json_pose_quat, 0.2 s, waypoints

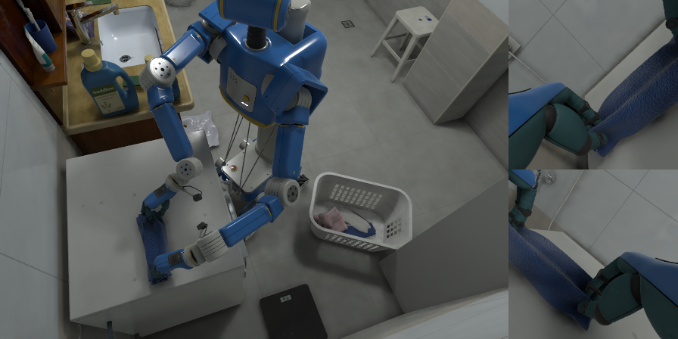R 665 151 887, 37 3 -93, 90 -28 35, 5, tips 18 34 124, 22 54 125, 5 53 126. L 748 317 886, 31 -16 -94, -84 42 -35, 4, tips 14 -34 124, 22 -53 125, 3 -53 125. Base. Camera 738 655 1909, -38 -34 -86, -72 70 4
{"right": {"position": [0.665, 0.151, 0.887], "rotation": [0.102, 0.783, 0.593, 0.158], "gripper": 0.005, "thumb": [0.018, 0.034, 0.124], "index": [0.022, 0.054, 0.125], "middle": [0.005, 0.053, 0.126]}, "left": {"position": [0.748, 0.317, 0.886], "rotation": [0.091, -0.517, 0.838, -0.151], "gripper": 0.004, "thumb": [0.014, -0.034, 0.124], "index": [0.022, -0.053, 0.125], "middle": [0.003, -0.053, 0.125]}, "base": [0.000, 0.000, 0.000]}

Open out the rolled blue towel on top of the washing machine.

{"right": {"position": [0.665, 0.151, 0.886], "rotation": [0.101, 0.783, 0.593, 0.158], "gripper": 0.000, "thumb": [0.019, 0.065, 0.110], "index": [0.019, 0.035, 0.116], "middle": [0.005, 0.042, 0.120]}, "left": {"position": [0.749, 0.318, 0.884], "rotation": [0.090, -0.517, 0.838, -0.150], "gripper": 0.000, "thumb": [0.019, -0.067, 0.110], "index": [0.019, -0.033, 0.116], "middle": [0.004, -0.041, 0.119]}}
